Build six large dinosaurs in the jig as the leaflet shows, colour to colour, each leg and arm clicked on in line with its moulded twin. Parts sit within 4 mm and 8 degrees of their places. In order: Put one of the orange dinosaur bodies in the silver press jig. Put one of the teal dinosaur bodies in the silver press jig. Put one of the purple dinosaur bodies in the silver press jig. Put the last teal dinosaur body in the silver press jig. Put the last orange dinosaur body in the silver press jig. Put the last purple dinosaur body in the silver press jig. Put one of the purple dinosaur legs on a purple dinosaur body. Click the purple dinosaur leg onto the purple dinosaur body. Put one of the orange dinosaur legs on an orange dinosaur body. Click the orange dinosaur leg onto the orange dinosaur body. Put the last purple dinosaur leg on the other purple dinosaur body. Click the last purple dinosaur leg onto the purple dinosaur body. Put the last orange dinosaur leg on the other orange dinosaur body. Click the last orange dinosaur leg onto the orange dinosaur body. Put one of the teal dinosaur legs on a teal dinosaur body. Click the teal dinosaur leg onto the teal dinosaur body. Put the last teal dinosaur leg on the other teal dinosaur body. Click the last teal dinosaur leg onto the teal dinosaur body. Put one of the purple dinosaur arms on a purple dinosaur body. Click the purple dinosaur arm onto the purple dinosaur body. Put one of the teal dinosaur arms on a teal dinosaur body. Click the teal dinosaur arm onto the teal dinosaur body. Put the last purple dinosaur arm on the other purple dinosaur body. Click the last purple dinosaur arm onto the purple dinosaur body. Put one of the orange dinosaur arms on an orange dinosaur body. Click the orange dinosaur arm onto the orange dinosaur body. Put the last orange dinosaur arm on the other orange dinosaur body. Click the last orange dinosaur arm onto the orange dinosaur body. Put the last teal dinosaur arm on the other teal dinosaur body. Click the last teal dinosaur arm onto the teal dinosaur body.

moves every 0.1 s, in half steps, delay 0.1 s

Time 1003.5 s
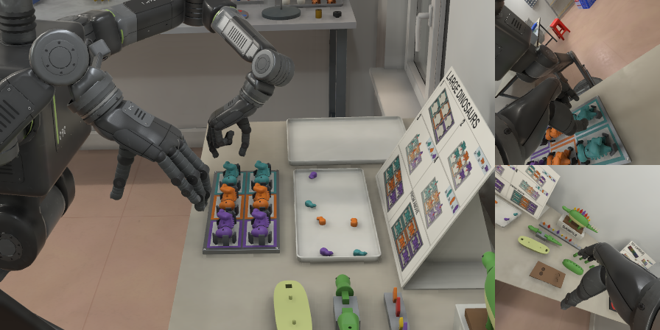C527 R465621473500600500599500488096t515488623i521606624m504606625r487607622l472604602e385617445 L484684633501600497598500521028t515483624i515423626m506456574r490460566l479461560e464614692

L545500502500384500500e453508547
L545498502500384500500e449504547
L545498502500386500500e446504546
L547498501500384500500e446500542
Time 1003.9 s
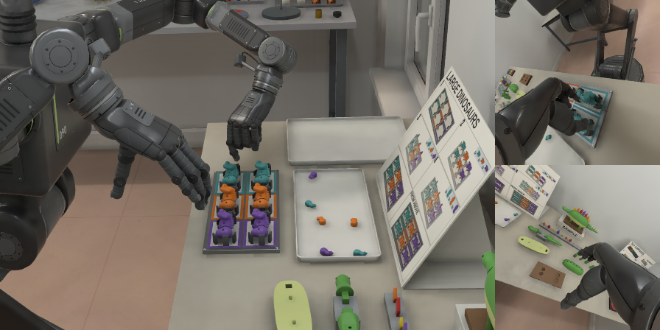C527 R465621474500600500599500488096t515488623i521606624m504606625r487607622l472604602e385617445 L494684633502600500552500585028t515483624i515423626m506456574r490460566l479461560e454615701

L547500501500384500500e446496540
L546498499499386498500e456492529
L539500500499400498500e466492522
L534496498498416496500e479488512
